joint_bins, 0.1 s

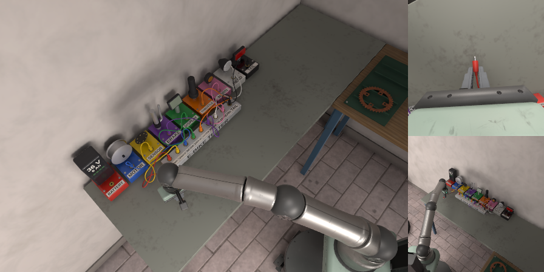R joints 0 53 -2 44 1 82 -138, 729 -9 72, 1 -1 -100, 68 73 0, 12. Torso joints 401. Camera 476 283 1117, 19 -47 -86, -96 -25 -7

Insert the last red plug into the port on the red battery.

121 129 122 124 118 117 134 1 128
